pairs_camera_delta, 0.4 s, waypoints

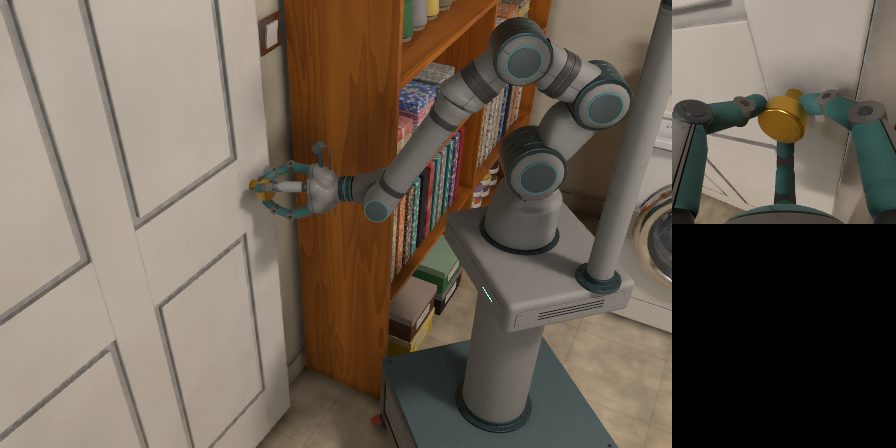R -162 -81 1603, -96 -1 26, 26 4 96, 42, tips 0 -31 178, 26 13 178, -26 17 178. Camera 1844, -1 -79 -61

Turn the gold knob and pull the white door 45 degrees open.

position x=+121 y=+62 z=-85 rotation rx=-0.4 ry=+8.3 rz=+6.8 grip=-15 thumb thumb_x=+0 thumb_y=+24 thumb_z=-12 index index_x=-31 index_y=-13 index_z=-19 middle middle_x=+23 middle_y=-22 middle_z=-16
